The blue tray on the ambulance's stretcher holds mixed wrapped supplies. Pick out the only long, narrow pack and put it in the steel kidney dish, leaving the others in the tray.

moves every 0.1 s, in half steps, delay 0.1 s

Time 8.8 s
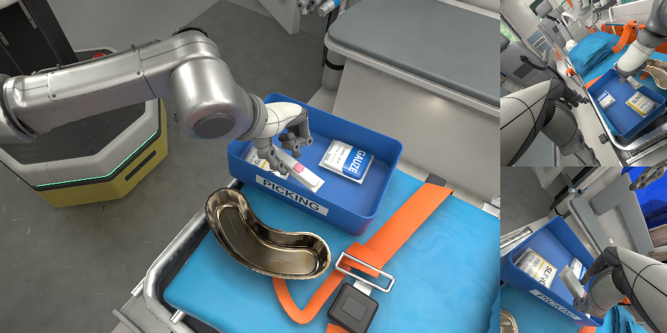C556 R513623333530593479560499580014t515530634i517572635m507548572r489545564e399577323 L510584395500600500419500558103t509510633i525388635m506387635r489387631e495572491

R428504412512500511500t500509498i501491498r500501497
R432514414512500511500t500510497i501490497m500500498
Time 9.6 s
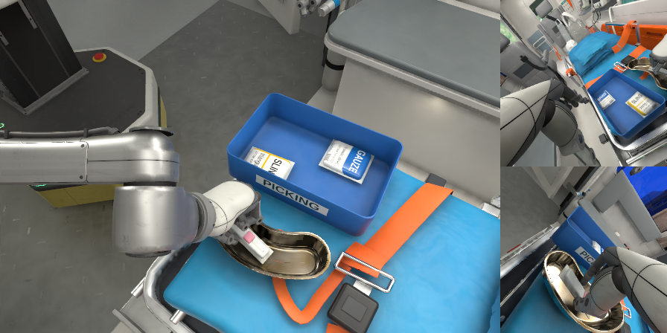C556 R493641309519598491561496579014t515530634i516572635m507548568r489546561e387583315 L510584395500600500419500558103t509510633i525388635m506387635r489387631e495572491

R498512501t500505499m500500503
Rt499505499r500499502
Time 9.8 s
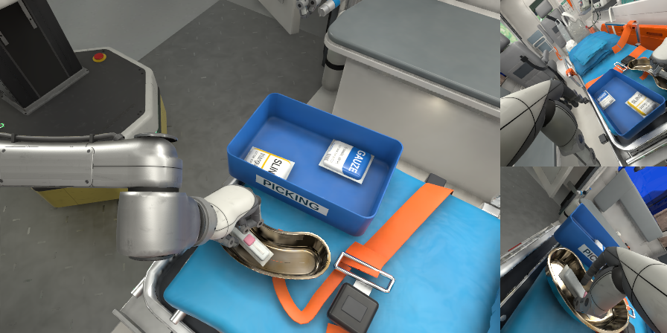C556 R493642310519598490561496579014t515530634i516572635m507548570r489546562e387584316 L510584395500600500419500558103t509510633i525388635m506387635r489387631e495572491

Rt499505499
Rt499505499
Rt499505499r500500501
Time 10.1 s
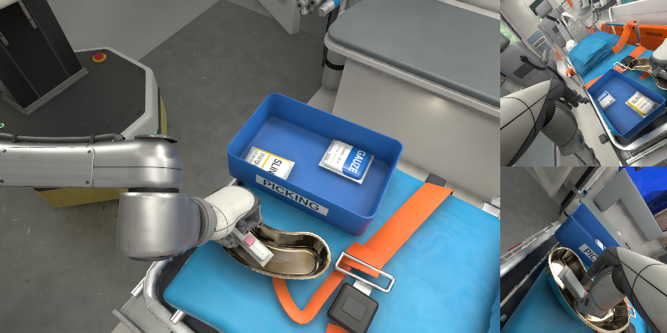C556 R493643310519598490561496579014t515530634i516572635m507548571r489545564e387584316 L510584395500600500419500558103t509510633i525388635m506387635r489387631e495572491

Rt499505499m500500501
Rt499505499
Rt499505499
Rt499505499
Rt499505499
Rt499505499
Rt499505499
R500500503t499502500i500498500
Rt500500499i500499500
R498498501t500499500i500501500
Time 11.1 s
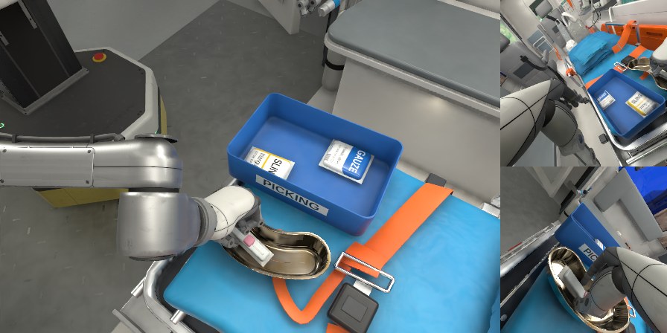C556 R493643310519598490561496579014t515529634i516572635m507548572r489545564e387584316 L510584395500600500419500558103t509510633i525388635m506387635r489387631e495572491

hold
R498492501t500499500i500501500
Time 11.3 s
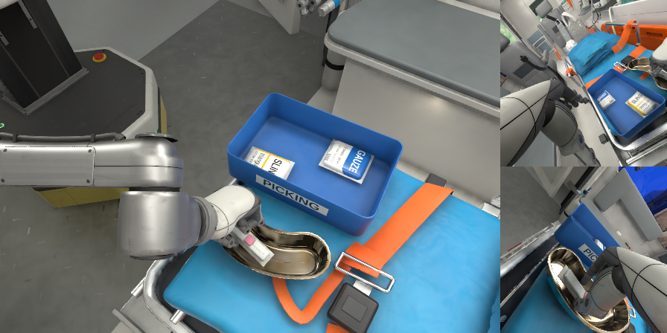C556 R493642310519598490561496579016t515529634i516573635m507548572r489545564e387584316 L510584395500600500419500558103t509510633i525388635m506387635r489387631e495572491

R498482501t500499500i500501500
R496462501t500497500i500503500e498478488
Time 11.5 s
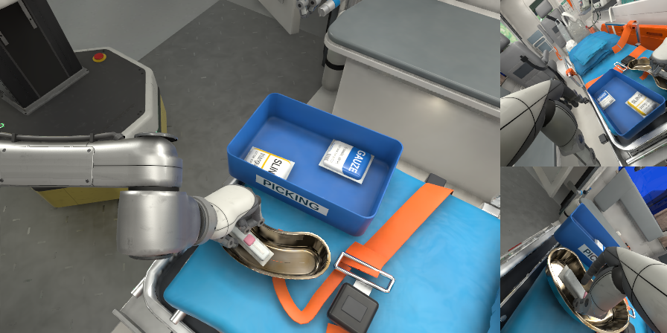C556 R493642310519598490561496579017t515528634i516574635m507548572r489545564e387584316 L510584395500600500419500558103t509510633i525388635m506387635r489387631e495572491

R493440504t499493500i500507500m500500502r500499502e492468481
R486420511t498490500i500510500m500498504r500499504e481464474
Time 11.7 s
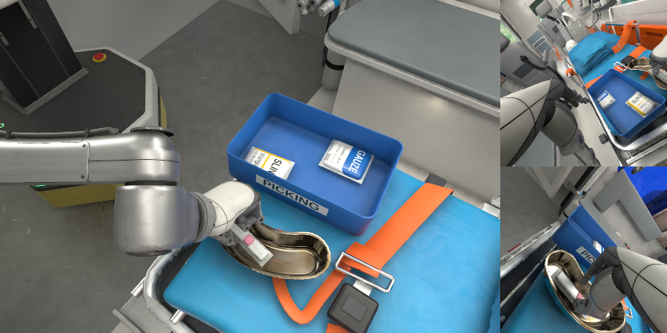C556 R493638310519598490561496579018t515527634i516575635m507548572r489545564e386582314 L510584395500600500419500558103t509510633i525388635m506387635r489387631e495572491

R472408520t498488500i500512500m500499506r500499505e468464467
R463408525t498489500i500511500m500500505r500499504e462466466
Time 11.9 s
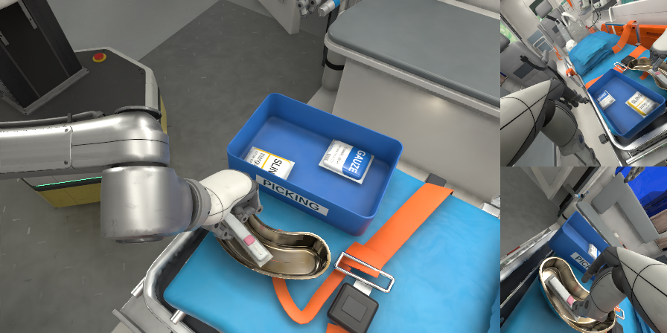C556 R491627311519598490561496579028t514520634i516582635m507547575r489544567e381576309 L510584395500600500419500558103t509510633i525388635m506387635r489387631e495572491

R462420526i500507500m500501504r500500503e466468471
R466442522r500500502
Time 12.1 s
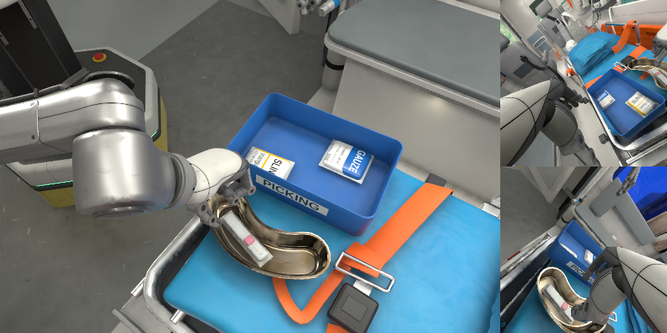C556 R488619313520597489561496579037t513514634i516588635m507547578r489544569e379574307 L510584395500600500419500558103t509510633i525388635m506387635r489387631e495572491

R477464516
R488482510
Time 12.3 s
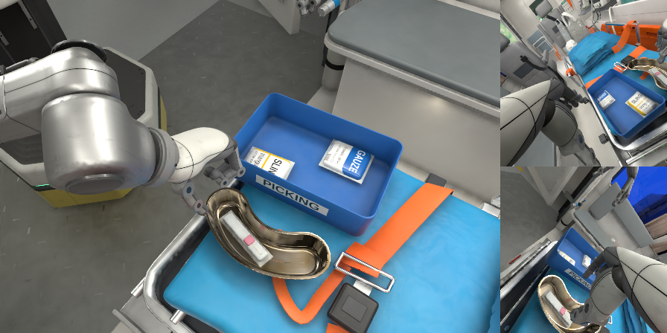C556 R484613316520597489561496579042t512511634i516591635m507547580r489544571e375572304 L510584395500600500419500558103t509510633i525388635m506387635r489387631e495572491

R495494504501500502500
hold
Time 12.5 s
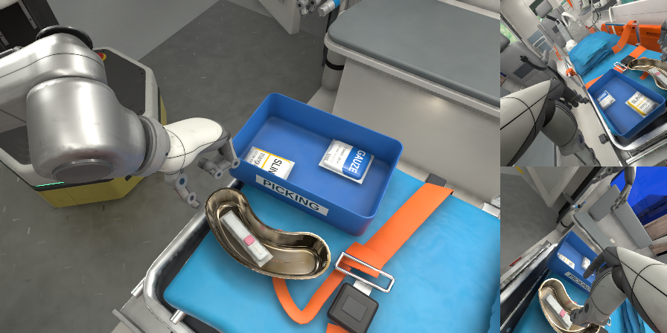C556 R483610317519598490561496579042t512511634i516591635m507547580r489544571e374571303 L510584395500600500419500558103t509510633i525388635m506387635r489387631e495572491

R498502501
hold
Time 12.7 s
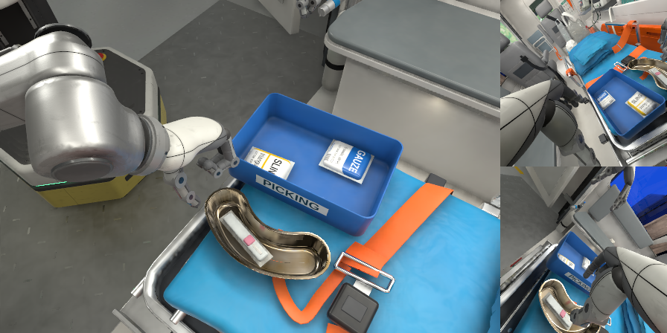C556 R483610317519598490561496579042t512511634i516591635m507547580r489544571e374571303 L510584395500600500419500558103t509510633i525388635m506387635r489387631e495572491

hold
hold
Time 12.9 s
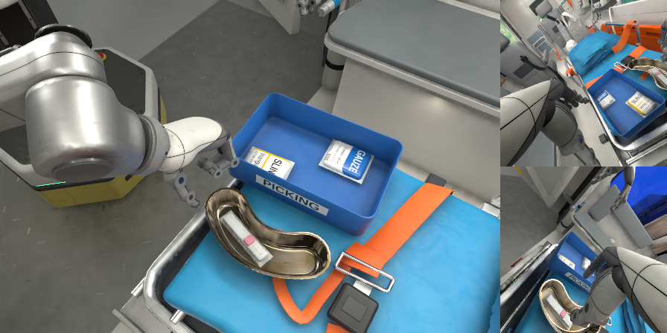C556 R483610317519598490561496579042t512511634i516591635m507547580r489544571e374571303 L510584395500600500419500558103t509510633i525388635m506387635r489387631e495572491

hold
hold
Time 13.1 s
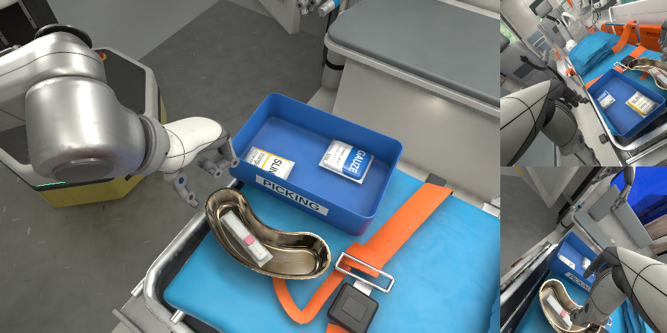C556 R483610317519598490561496579042t512511634i516591635m507547580r489544571e374571303 L510584395500600500419500558103t509510633i525388635m506387635r489387631e495572491

hold
hold
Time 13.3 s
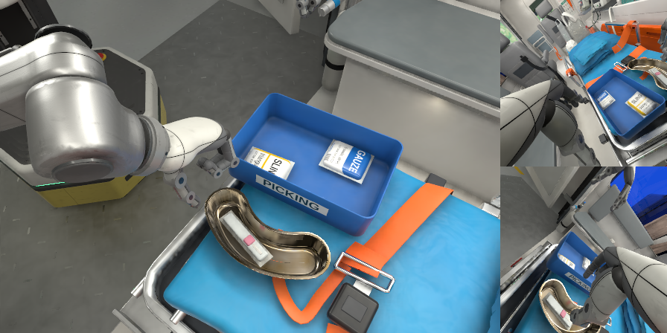C556 R483610317519598490561496579042t512511634i516591635m507547580r489544571e374571303 L510584395500600500419500558103t509510633i525388635m506387635r489387631e495572491

done
